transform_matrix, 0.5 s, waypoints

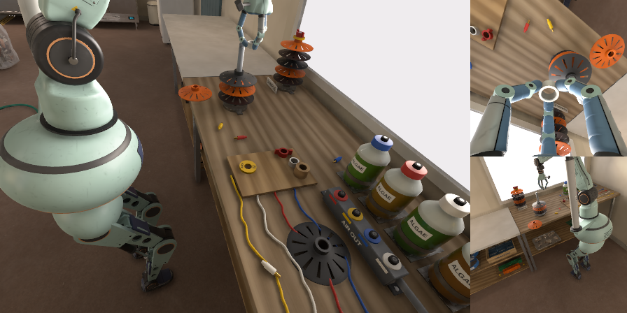R 502 54 1090, 0 -1 -100, 21 98 -1, 26, tips 0 -20 146, 18 10 146, -18 10 146. Base. Camera 6 -614 1324, 44 60 -67, 85 -51 10
matrix: -0.978 0.208 0.002 0.502 0.208 0.978 -0.013 0.054 -0.005 -0.013 -1.000 1.090; gripper: 0.026; thumb: 0.000 -0.020 0.146; index: 0.018 0.010 0.146; middle: -0.018 0.010 0.146
base: 0.000 0.000 0.000

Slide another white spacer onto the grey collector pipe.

matrix: -0.966 0.257 0.007 0.519 0.257 0.966 -0.001 0.139 -0.007 0.000 -1.000 1.089; gripper: 0.011; thumb: 0.000 -0.009 0.140; index: 0.003 0.002 0.138; middle: -0.003 0.002 0.138
base: 0.000 0.000 0.001
